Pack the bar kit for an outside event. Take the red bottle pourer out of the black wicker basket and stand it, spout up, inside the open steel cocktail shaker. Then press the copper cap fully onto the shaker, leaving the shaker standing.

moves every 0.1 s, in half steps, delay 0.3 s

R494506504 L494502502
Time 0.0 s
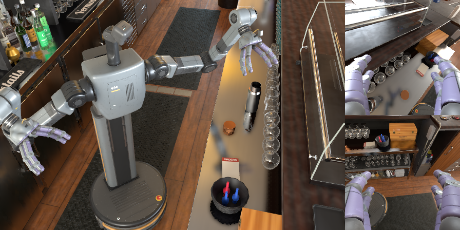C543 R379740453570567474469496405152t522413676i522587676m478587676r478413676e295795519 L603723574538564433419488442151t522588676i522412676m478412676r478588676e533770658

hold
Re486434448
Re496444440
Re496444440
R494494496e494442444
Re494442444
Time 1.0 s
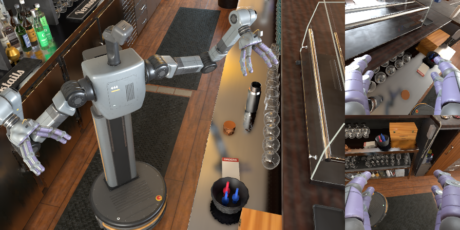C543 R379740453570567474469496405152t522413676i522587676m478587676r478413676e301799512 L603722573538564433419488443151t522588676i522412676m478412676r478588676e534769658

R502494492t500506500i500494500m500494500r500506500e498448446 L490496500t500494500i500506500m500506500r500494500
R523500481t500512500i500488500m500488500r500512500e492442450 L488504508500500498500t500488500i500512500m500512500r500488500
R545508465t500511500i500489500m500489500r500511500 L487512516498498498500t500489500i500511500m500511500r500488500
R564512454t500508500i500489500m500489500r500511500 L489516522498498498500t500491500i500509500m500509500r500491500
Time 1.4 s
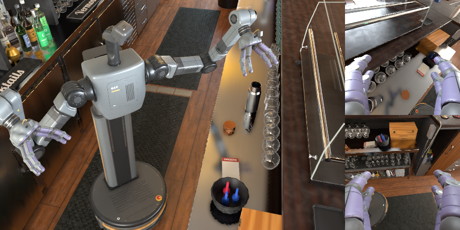C543 R379740452570567474469496405152t522414676i522586676m478586676r478414676e310803506 L603722573538564433419488443151t522586676i522414676m478414676r478586676e534769658

R572512446498502498500t500506500i500489500m500489500r500511500 L487518526498498496500i500504500m500504500
R572508442496502496500t500505500i500489500m500489500r500511500 L487522530498498496500t500503501i500505501m500505501r500495501
R570504442494502496500t500506500i500489500m500489500r500511500 L487526534498498496500t500505500i500500499m500500499r500500499
R568492444492504494500t500507500i500489500m500489500r500511500 L485526536498496496500t500499500i500500499m500500499r500500499
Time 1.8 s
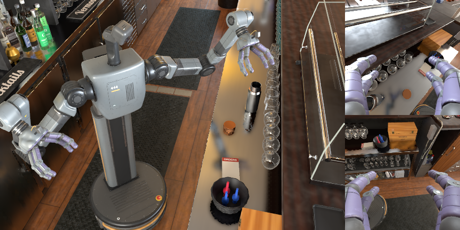C543 R393743443569567474468496405123t522428676i522570676m478570676r478430676e309800504 L602726579542562433420489440126t522572676i522427676m478427676r478573676e531777658

R562474446488506490500t500508500i500489500m500489500r500511500 L485526536496496496500t500487501i500516501m500517501r500483501
R548454454484508485500t500508500i500489500m500489500r500511500 L487524534496496498500t500497499i500502500m500502500r500499500
R529460457486510490500t500509500i500489500m500489500r500511500 L489522532498496498500t500500499i500497500m500497500r500504500
R515478456492512492500t500509500i500488500m500488500r500512500e488386442 L489518530498498496500t500504499m500491499
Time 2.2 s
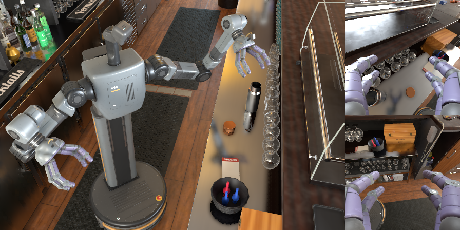C543 R411747431569567473467496406101t522436676i522556676m478556676r478444676e305791499 L601734587546559434422491438120t522571677i522432676m478432676r478568676e525788658

R511484456494512488500t500509500i500488500m500488500r500512500e534438429 L489518528498498496500
R517490461494512490500t500509500i500488500m500488500r500512500e558464426 L489518528498498498500
R535504467496510492500t500511500i500489500m500489500r500511500e573470422 L489520532498496498500
R559514476498508494500t500512500i500494500m500494500r500506500e589472417 L489524538498496496500
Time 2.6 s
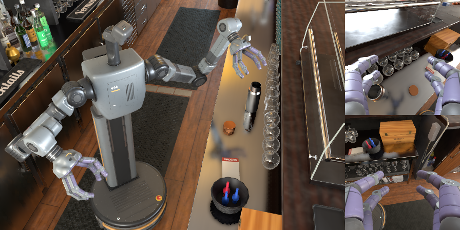C543 R425755424568569474466499406079t522446676i522544676m478544676r478456676e305786496 L600739593550557435424492435123t522572676i522430676m478429676r478571676e521795658

R574516486498506494500t500512500i500496500m500496500r500504500e611480414 L489528542496496494500
R586522499500502496500t500502499i500495499m500495499r500505499e639496412 L487528542496496496500
R592522511t500509498i500484496m500484496r500516496e655510417 L487526540496496496500
R593518519498502496500t500503499i500498499m500498499r500502499e665514425 L489526540496496496500
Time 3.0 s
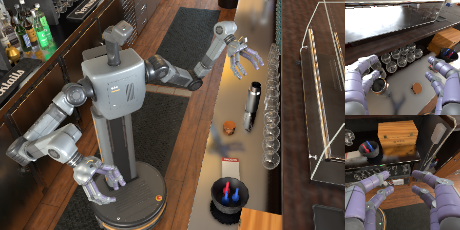C543 R444760421567569473465498407054t522460676i522533676m478533676r478467676e311782487 L599745600554555436426494433123t522572676i522429676m478429676r478571676e514803657

R593522525t500511498i500490497m500490497r500510497e670516436 L489528542496494496500
R591520531500502496500t500501501i500508502m500508502r500491502 L489526542496494494500
R589520533r500492502 L489528542496496494500
R589520533502502498500 L489528542496496496500
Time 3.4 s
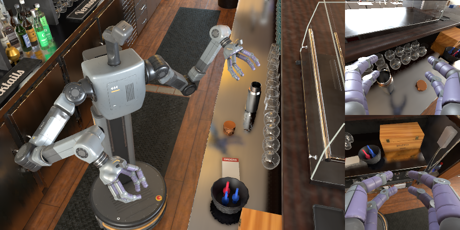C543 R470764425567569472464498407036t522469675i522524674m478524674r478476674e329782477 L597754610559551438429495429123t522572676i522429676m478429676r478571676e502814655

R589522531 L489528542496494496500
R589522531r500499500 L489528542496494494500
R587522531502502498500i500501500m500501500e667486483 L491530542496494494500
R587520531e664478489 L493534538496494494500
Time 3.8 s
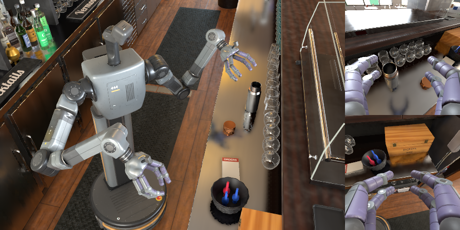C543 R489767433566570472463498407042t522469676i522530676m478530676r478469676e343785473 L596760618563548439432497427123t522572676i522429676m478429676r478571676e495819653

R587520531502502496500e666478499 L495540532496494494500
R587520533e666480509 L499544524496494494500
R591516539e666474515 L503546518494494494500
R593512545e665466521 L506546510494494494500
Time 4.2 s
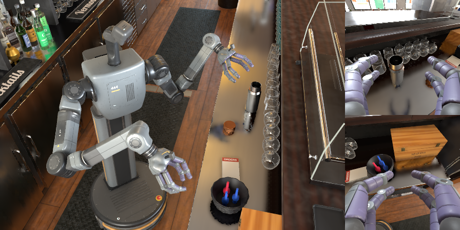C543 R513772442566570472462498408043t522469676i522531676m478531676r478469676e366785471 L595769626568544442436499423123t522572676i522429676m478429676r478571676e482826648

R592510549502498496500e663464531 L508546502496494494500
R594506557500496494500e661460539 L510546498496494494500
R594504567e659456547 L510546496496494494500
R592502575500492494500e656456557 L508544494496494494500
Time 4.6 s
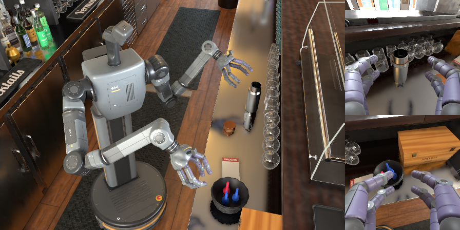C543 R531775449565570471461499408044t522469676i522531676m478531676r478469676e380784472 L597779628572541444439499421123t522572676i522429676m478429676r478571676e474830643

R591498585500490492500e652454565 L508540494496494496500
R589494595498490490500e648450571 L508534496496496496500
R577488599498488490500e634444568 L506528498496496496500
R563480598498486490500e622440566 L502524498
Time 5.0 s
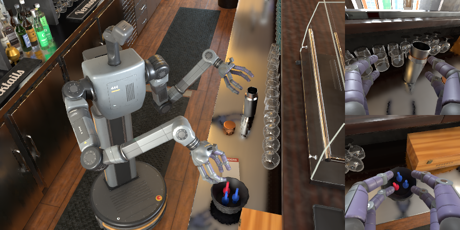C543 R555780459565571472460500408044t522469676i522531676m478531676r478469676e401780479 L601790626577537447443500418123t522572676i522429676m478429676r478571676e465834633

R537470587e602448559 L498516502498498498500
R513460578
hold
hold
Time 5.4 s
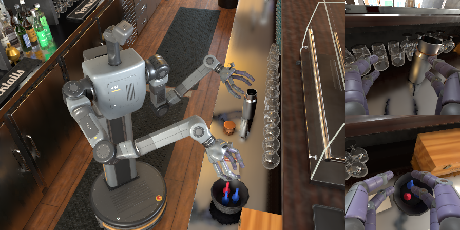C543 R568785465564571470458499409044t522469676i522531676m478531676r478468676e411776484 L603795625578535448445500417123t522572676i522429676m478429676r478571676e461835629

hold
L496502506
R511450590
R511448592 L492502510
